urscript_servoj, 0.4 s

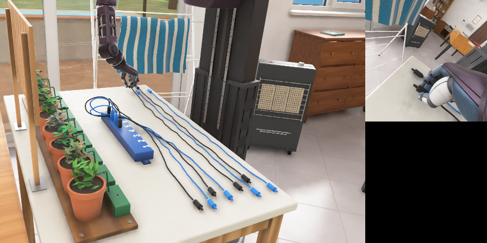R joints 46 63 -123 89 94 -51 -140, 116 -360 31, -8 -9 -99, -96 27 5, 9, tips 12 29 104, 20 50 105, 5 51 105, -8 34 49, -18 33 44. Torso joints 841. Base. Camera 1025 857 536, -66 -63 -40, -72 69 9
servoj([0.8083, 1.0998, -2.1552, 1.5604, 1.6417, -0.8966, -2.4504])
rq_move(227)
set_thumb([0.012, 0.029, 0.104])
set_index([0.020, 0.050, 0.105])
set_middle([0.005, 0.051, 0.105])
set_ring([-0.008, 0.034, 0.049])
set_little([-0.018, 0.033, 0.044])
set_torso([0.841])
set_base([0.000, 0.000, 0.0000])

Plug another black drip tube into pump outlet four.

servoj([0.8587, 1.2081, -2.1103, 1.7224, 1.5638, -0.9889, -2.3742])
rq_move(255)
set_thumb([0.014, 0.049, 0.096])
set_index([0.018, 0.042, 0.101])
set_middle([0.005, 0.041, 0.101])
set_ring([-0.008, 0.035, 0.048])
set_little([-0.018, 0.035, 0.043])
set_base([0.000, 0.000, 0.0004])
